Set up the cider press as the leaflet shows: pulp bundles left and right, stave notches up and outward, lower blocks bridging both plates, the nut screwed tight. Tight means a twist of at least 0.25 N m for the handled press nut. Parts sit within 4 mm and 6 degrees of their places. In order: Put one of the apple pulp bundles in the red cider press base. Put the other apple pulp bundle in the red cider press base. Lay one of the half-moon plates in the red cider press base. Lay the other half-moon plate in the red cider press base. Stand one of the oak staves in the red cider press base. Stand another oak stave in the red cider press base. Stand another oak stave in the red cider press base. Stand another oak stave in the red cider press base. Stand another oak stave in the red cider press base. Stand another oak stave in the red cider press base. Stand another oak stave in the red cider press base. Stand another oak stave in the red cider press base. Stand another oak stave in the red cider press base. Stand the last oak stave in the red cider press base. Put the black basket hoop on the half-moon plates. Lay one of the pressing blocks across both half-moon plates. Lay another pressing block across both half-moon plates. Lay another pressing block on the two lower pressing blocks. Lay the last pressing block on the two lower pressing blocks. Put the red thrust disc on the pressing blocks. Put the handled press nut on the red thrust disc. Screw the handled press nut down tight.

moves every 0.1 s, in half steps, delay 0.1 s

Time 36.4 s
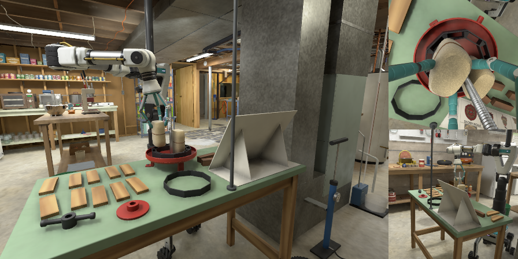C510 R459534472515598510585482550058t500462699i530517699m470516699e359458466

hold
hold
hold
hold
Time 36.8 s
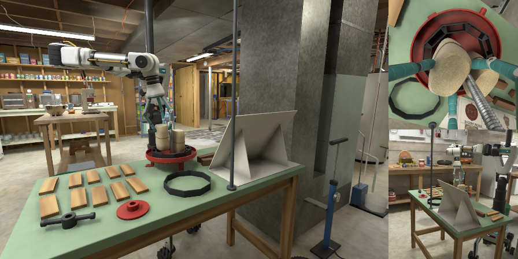C510 R462537472515598509584482551058t500462699i530517699m470516699e363458464

R506502506498500502500i481482493
R514510508496500504500
R516526508
R514538506496500504500
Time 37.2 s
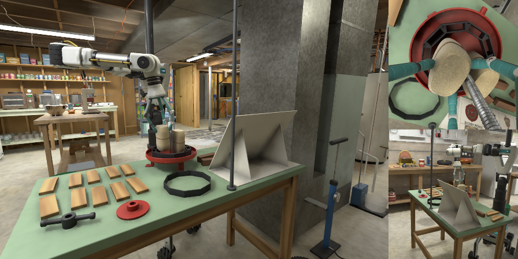C510 R464539472514599508584484551058t500462699i531516699m470516699e364457463

R506538504
R502528504
R500514504i481482494m517485495
hold
